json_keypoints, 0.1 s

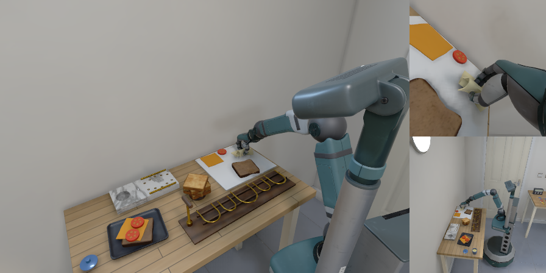R 656 74 28, 12 -5 -99, 98 18 11, 24, tips 16 32 122, 21 68 124, 4 75 124. Camera -306 504 731, 84 -20 -50, -26 -96 -4
{"arm": {"points": [641.6, 79.2, 146.9, 634.6, 69.9, 25.5, 677.6, 77.7, 30.3], "thumb": [16.1, 32.4, 122.0], "index": [20.7, 68.1, 124.0], "middle": [4.2, 74.5, 124.3]}}

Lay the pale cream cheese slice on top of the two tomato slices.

{"arm": {"points": [635.1, 77.4, 148.5, 635.9, 69.4, 27.5, 669.8, 75.5, 32.3], "thumb": [16.1, 36.6, 121.2], "index": [20.5, 64.2, 123.3], "middle": [4.2, 69.4, 124.2]}}
